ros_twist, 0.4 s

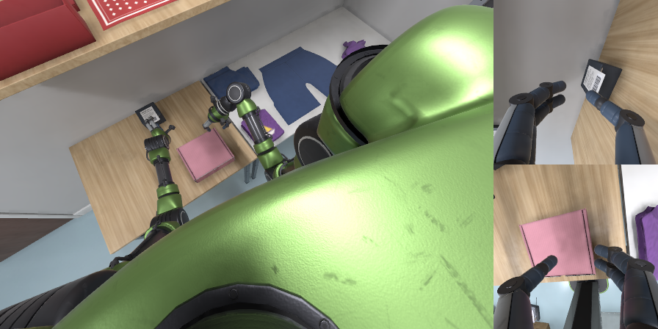R 501 -143 1018, 19 17 -97, -11 -97 -20, 55, tips 0 -36 145, 12 36 147, -12 35 147. L 736 103 964, 98 0 -20, -20 -17 -96, 30, tips 0 24 145, 12 -23 147, -12 -23 147. Base. Camera 77 -30 1709, 26 -18 -95, -56 -83 0

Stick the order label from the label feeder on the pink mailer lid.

right_twist: {linear: {x: 0.018, y: -0.010, z: 0.025}, angular: {x: 0.06, y: -0.01, z: 0.13}}
right_gripper: {position: 0.055}
right_thumb: {thumb_x: 0.000, thumb_y: 0.000, thumb_z: 0.000}
right_index: {index_x: 0.000, index_y: 0.000, index_z: 0.000}
right_middle: {middle_x: 0.000, middle_y: 0.000, middle_z: 0.000}
left_twist: {linear: {x: 0.016, y: 0.018, z: -0.006}, angular: {x: 0.18, y: -0.16, z: -0.02}}
left_gripper: {position: 0.030}
left_thumb: {thumb_x: 0.000, thumb_y: 0.000, thumb_z: 0.000}
left_index: {index_x: 0.000, index_y: 0.000, index_z: 0.000}
left_middle: {middle_x: 0.000, middle_y: 0.000, middle_z: 0.000}
cmd_vel: {linear: {x: 0.000, y: 0.000}, angular: {z: 0.000}}
